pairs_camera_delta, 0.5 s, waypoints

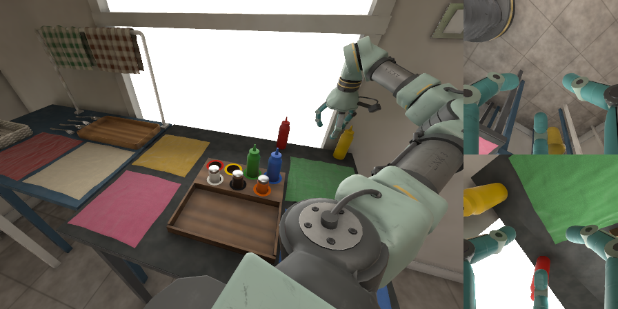R 354 -94 674, 7 70 71, -96 23 -13, 66, tips 0 -41 147, 36 20 146, -35 21 146. L -498 325 120, 0 79 61, -57 50 -65, 58, tips 0 37 146, 32 -19 147, -32 -19 147. Base. Head -55 38. Camera 529, 0 -79 -62

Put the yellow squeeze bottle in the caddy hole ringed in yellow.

R: position x=+93 y=-19 z=+41 rotation rx=+1.5 ry=+4.3 rz=+2.6 grip=+1 thumb thumb_x=+0 thumb_y=+0 thumb_z=+0 index index_x=+0 index_y=+0 index_z=+0 middle middle_x=+1 middle_y=+0 middle_z=+0 | L: position x=+0 y=+0 z=+0 grip=-1 thumb thumb_x=+0 thumb_y=+0 thumb_z=+0 index index_x=+0 index_y=+0 index_z=+0 middle middle_x=+0 middle_y=+0 middle_z=+0 | base forward=+0 left=+0 turn_left=+0.0
